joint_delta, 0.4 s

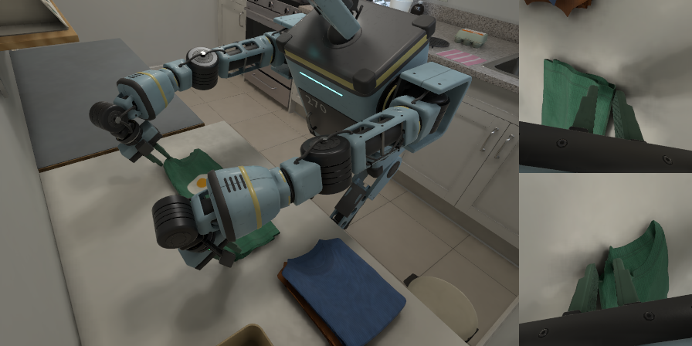R joints 118 7 -108 26 -62 111 110, 590 -192 31, -54 2 -84, -84 1 55, 21. L joints 117 7 -108 24 -66 112 -73, 592 208 30, -54 1 -84, 84 -1 -54, 21. Torso joints 363. Base. Camera 813 565 626, -47 -60 -65, -81 58 6

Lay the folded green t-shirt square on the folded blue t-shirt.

R523502502506494491503500 L520492502483493495491500 B500500500
